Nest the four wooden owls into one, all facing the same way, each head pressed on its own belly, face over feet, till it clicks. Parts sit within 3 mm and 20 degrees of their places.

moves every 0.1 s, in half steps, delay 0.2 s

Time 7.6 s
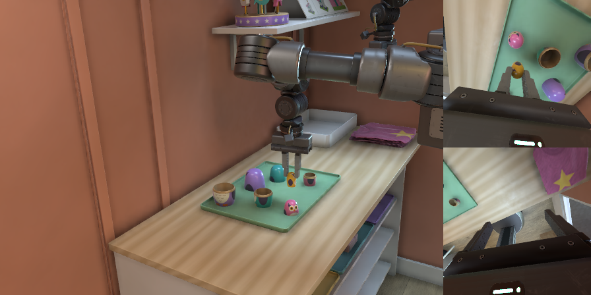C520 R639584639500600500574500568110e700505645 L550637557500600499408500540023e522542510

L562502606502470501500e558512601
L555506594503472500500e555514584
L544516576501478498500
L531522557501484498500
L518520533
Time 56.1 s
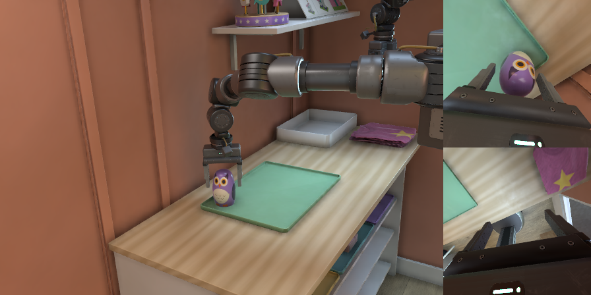C520 R639584639500600500574500568110e700505645 L495646559500600500400500504087e521553509

L501442491e492454480
L504426478
L507432456
L512454432
L516476406
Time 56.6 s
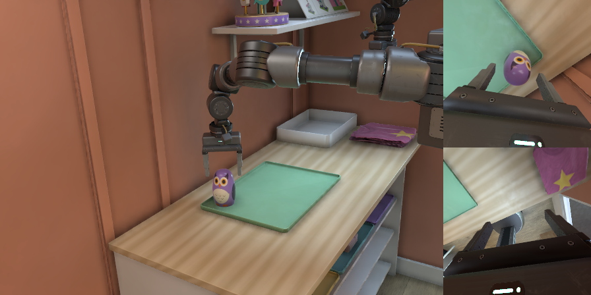C520 R639584640500600500574500568110e700505645 L496633555500600500400500504087e519543502

L517492391
L518498392
L517500411e495496410
L512500439
L507500463
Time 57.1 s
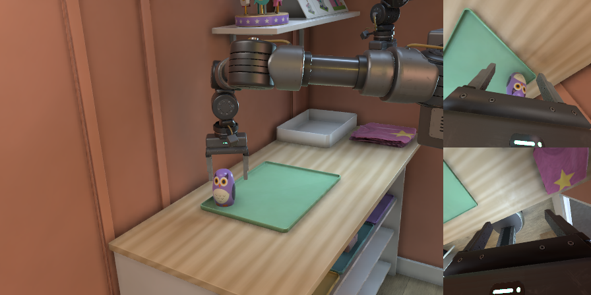C520 R639584639500600500574500568110e700505645 L500630531500600500400500504087e515541476

L503500482
hold
hold
hold
hold
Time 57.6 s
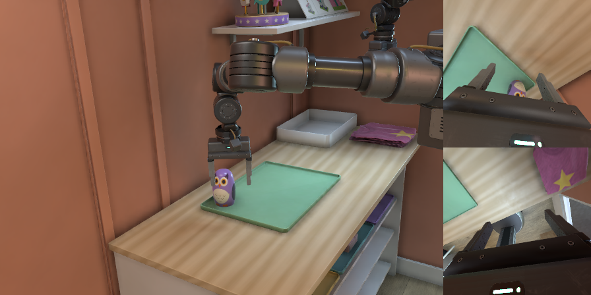C520 R639584639500600500574500568110e700505645 L501630526500600500400500504087e515541471

hold
hold
hold
hold
hold
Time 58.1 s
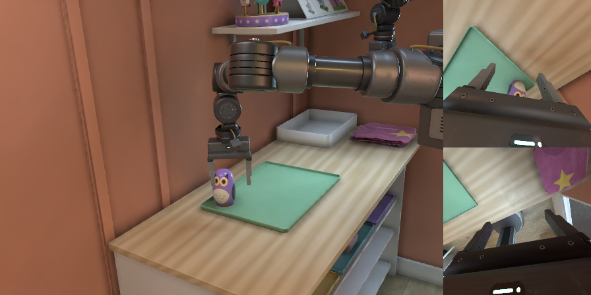C520 R639584639500600500574500568110e700505645 L501630526500600500400500504087e515541471

hold
hold
hold
hold
hold
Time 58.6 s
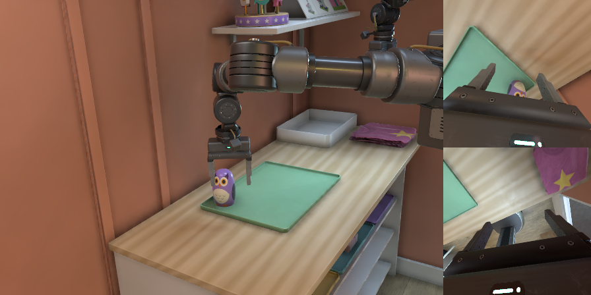C520 R639584639500600500574500568110e700505645 L501630526500600500400500504087e515541471

done
